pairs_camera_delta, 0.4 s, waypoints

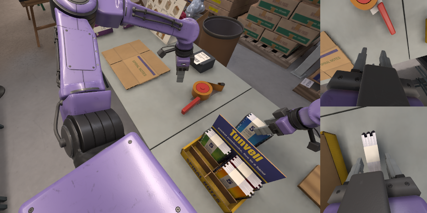R 408 81 593, -19 30 93, 84 -45 32, 60. L 89 -139 688, -1 57 82, -3 82 -57, 37. Base. Head 52 55. Camera 682, 0 -57 -82

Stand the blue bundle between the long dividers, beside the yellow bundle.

R: position x=+0 y=+1 z=+0 rotation rx=+0.1 ry=+0.1 rz=+0.0 grip=-40 | L: position x=+0 y=+0 z=+0 | base forward=+0 left=+0 turn_left=+0.0
